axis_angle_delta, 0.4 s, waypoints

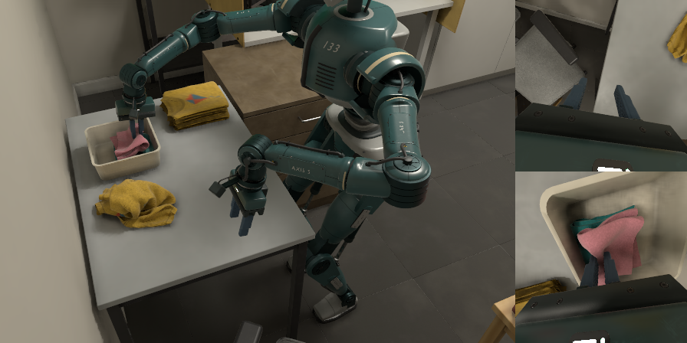R 608 -252 77, 12 -1 -99, 99 0 12, 12. L 462 286 161, 21 -1 -98, -1 -100 1, 51. Base. Camera 694 967 988, -28 -68 -68, -92 38 0

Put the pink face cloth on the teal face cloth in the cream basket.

right position: -0.4 0.0 0.0; rotation: 0.39 -0.92 -0.03 0.5; gripper: 0.7
left position: 0.0 0.0 0.0
base: 0.0 0.0 0.0
